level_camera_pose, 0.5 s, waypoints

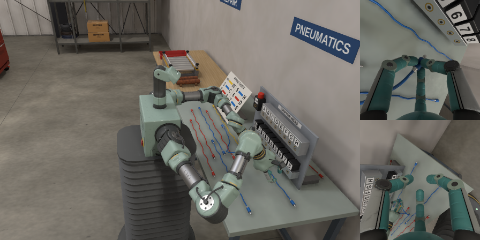R 425 781 861, 60 79 13, -77 61 -16, 31, tips 0 -24 147, 20 12 146, -20 12 146. L 476 987 1256, 57 81 -13, 79 -59 -19, 9, tips 0 10 142, 13 -5 144, -13 -5 144. Base. Camera 1112, 2 52 85, 100 -4 0
R606695465560579513423561484031t500500500i500500500m500500500 L619747564557581487579441481009t500500500i500500500m500500500 B500500500

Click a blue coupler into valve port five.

R606695465560579513423562484031 L624749570573568505568427502000t500499500i484503492m515502492
